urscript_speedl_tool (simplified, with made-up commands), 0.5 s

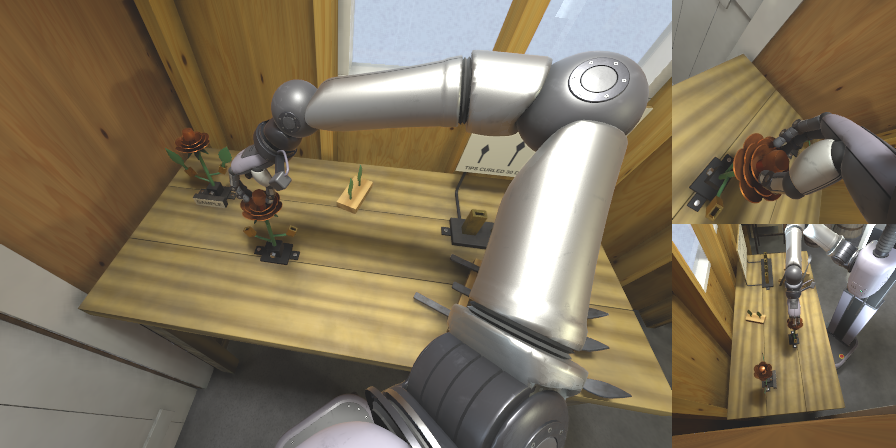R -144 380 352, 1 100 -2, -97 2 26, 30, tips 13 18 104, 20 60 105, 5 61 106, -8 34 55. Base. Head -31 53. Camera 1443, 0 80 61, 100 0 0

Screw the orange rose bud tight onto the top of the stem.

speedl(in_tool([-0.001, 0.000, -0.001, 0.00, -0.01, -2.00]), a=5)
rq_move(161)
set_thumb([0.000, 0.000, 0.000])
set_index([0.000, 0.000, 0.000])
set_middle([0.000, 0.000, 0.000])
set_ring([0.000, 0.000, 0.000])
set_base([0.000, 0.000, 0.000])
set_head([0.00, 0.00])
